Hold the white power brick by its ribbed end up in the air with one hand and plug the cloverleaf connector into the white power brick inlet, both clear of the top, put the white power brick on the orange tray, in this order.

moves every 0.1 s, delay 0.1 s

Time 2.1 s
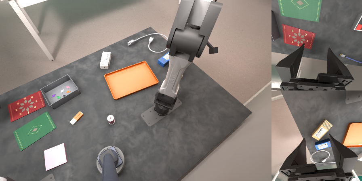C558 R564628375500600498417499445075 L359630307502600500418502443075

hold
R498501504501498501500 L504499503501500500500
R494502511502496501500 L510497508504501501500
R487503518503491503500 L520496516507503501500
R477504526504486505496 L532496525510505502500
R466506533505480507500 L545495536513508503500
R458507538506475508500 L554493544516509505500
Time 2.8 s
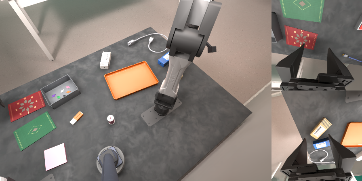C558 R559628378498600499422498438071 L365630311501600503415502447075

R453506542507473509500 L558496552517510506500
R451505543507471510496 L559501557517510505500
R450504542506471510500 L558504560517509505500
R449504538504470511500 L557505561517509504500
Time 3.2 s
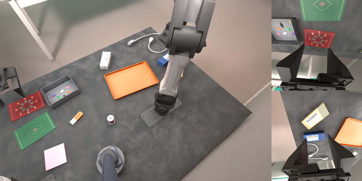C558 R546630387491600501440495420067 L382630324498599516408505460075

R449502534503470511500 L558506560517508504500
R448501533503470511495 L559507560516508504500
R448500533503470512500 L559507561516508504500
R448500532503470512500 L558505563516509505500
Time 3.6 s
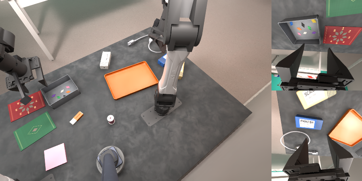C558 R533631396482598500463494407062 L400631337499596528404507472075

R448502531503470512500 L557502565518509505500
R447503529502470511496 L557499564519510505500
R446504529502469511500 L558500563519511505500
R446503530502469511500 L559502560518511505500
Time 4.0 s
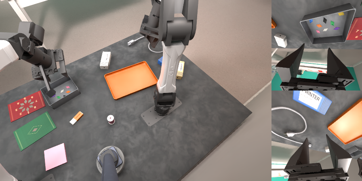C558 R519631405474597498489495401058 L417631352500591542401507485075

R447505531503469511500 L560504559517511505500
R448508530503469512496 L561506559517511505500
R448513528502469512500 L562509558517511505500
R447517527502468511500 L562512558517511506500
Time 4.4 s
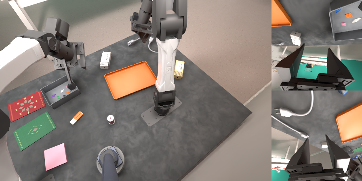C558 R506632415467594494516499401054 L435632366504584554400506498075

R449519525502469511500 L559515555517511506500
R452519523502471510500 L555516552516510506500
R460516519501475509500 L544516541512509506500
R469512515500480507497 L531514528507507506500
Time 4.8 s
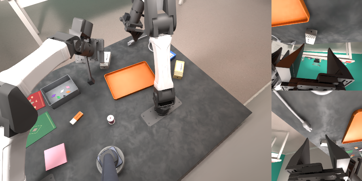C558 R495636422463592489537504407054 L451636377507578563400503508075

R478509509500486506497 L517511516
L507508508
R492504498498494503500
R494503497
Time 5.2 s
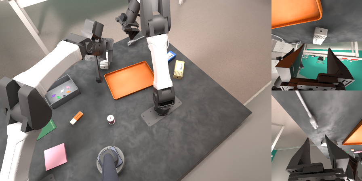C558 R489638426460591486548507413051 L457637382509574566401501512075

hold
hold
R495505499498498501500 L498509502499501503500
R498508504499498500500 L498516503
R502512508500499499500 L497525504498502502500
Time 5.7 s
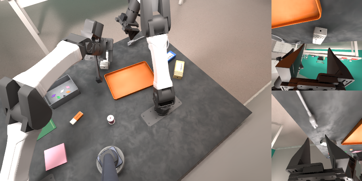C558 R489638425460591485549508413051 L457637382508574566401500512075

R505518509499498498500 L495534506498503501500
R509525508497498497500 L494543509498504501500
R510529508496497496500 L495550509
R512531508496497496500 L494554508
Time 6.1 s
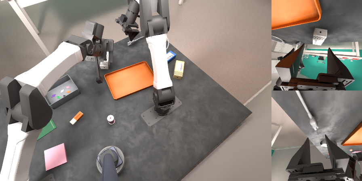C558 R490642427461591483550506414051 L456641384509574566401500514075

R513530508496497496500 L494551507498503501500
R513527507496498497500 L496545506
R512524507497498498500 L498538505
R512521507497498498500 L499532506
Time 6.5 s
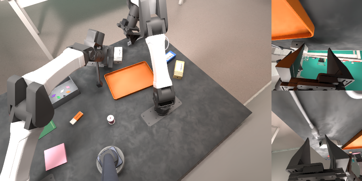C558 R492649428463591480551501414051 L455651385509575565401499515075

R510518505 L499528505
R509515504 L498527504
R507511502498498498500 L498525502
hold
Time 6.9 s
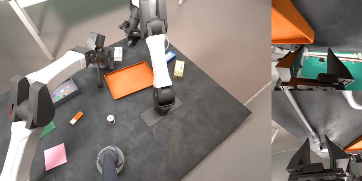C558 R494652429464591478552500414051 L456653386510574566401499515075

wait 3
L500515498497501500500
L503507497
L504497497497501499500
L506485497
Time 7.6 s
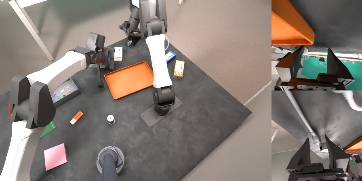C558 R494652429464591478552500415051 L456653386510574567401499515075

L512471502499501496500
L519463506502501493497
L530470507504500489500
L540486505503500486500
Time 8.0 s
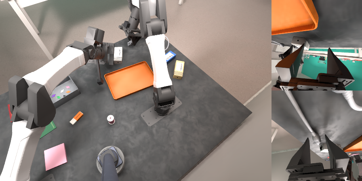C558 R494652429464591478552500415051 L458642389513570570401502516072

L547503501501500485500
L550511501500501485500
L544513503501501486500
L535509505502500488500
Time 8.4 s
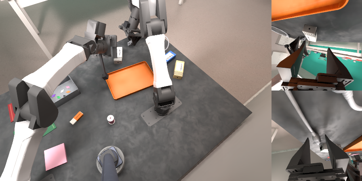C558 R494652429464591478552500415051 L468638390520567572402512516072

L523505506
L515502507
hold
L509505504501500496497
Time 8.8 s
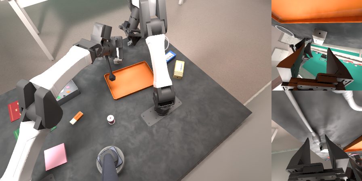C558 R494652429464591478552500415051 L473638390524564573403518516072

L508506504500500497497
L508506503500500497497
L508507503500500497497
hold
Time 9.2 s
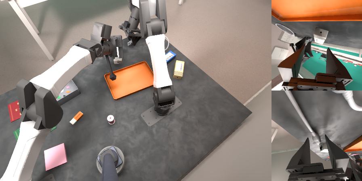C558 R494652429464591478552500415051 L473638390524563574403519516069

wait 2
L505511503
L503514505
L503520507499500497500
L503527508
L503534507497500498500
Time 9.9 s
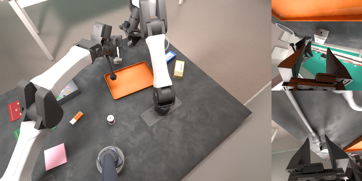C558 R494652429464591478552500415051 L473639391524563573403519515069

L501538505496500500500
L500538505496500500500
L499534505496500500500
L499529506
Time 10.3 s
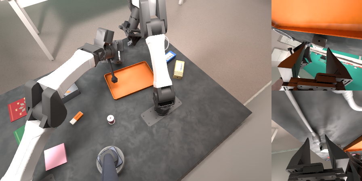C558 R494652429464591478552500415051 L474648392524566571403519515069

L499525506
L498521505498500500500
L498519504
hold
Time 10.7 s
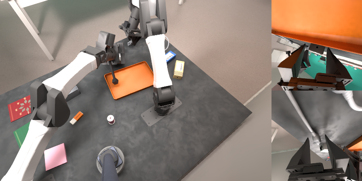C558 R494652429464591478552500415051 L474652393523566571403519515069

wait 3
L497515500497500499500
L497514502498499498500
L497514504498499497500
R504507500498499499460 L497514505498499497460
R504507500498499499460 L497514505499499497460
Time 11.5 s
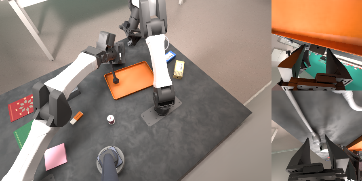C558 R494652429464591478552500415051 L474651394524565572403519515069

R504507500498499499460 L497515503498499498460
R504507500498499499471 L498519499496499499490
R504507500 L498521497496499499490
L498520497496499499490
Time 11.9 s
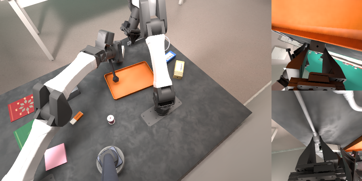C558 R494652430464591478553500415019 L474650396525563574403521515046

L498520497496499499490
hold
hold
hold
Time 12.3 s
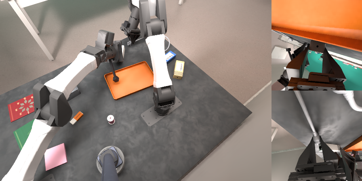C558 R494652430464591478553500415019 L474650397525562574403521515046

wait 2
L499501500499500498500
L500483504504501497500
L499469503506501497500
L497459500507502497500
L490455494507504500500
L482452490508506503500
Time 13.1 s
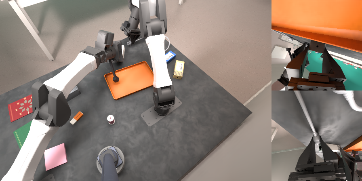C558 R494652430464591478553500415019 L474649396525562575403521515046

L473453489510510507500
L467456491512512509500
L466458498515513509500
L468464503516513509500
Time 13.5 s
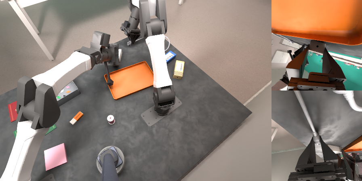C558 R494652430464591478553500415019 L467648388525567570403514521046

L477477506515511507500
L487491508512509504500
L495498508510507502500
L499504507507505501500
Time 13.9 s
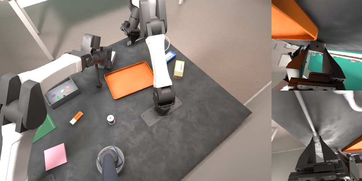C558 R494652430464591478553500415019 L459650387525565571404505529046

L500504505
L499506503
hold
L497506500
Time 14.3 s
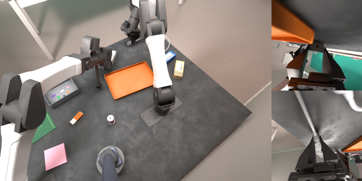C558 R494652430464591478553500415019 L459650388527562574405504531045

L497506499500502501500
L497506499
hold
L497506499499502501519
hold
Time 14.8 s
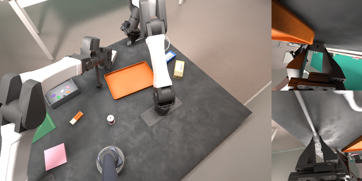C558 R494652430464591478553500415019 L459650388527561574405504532045

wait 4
L497506499499501501500
L498510498496501503500
L498513497493501505500
L499516498489502508500
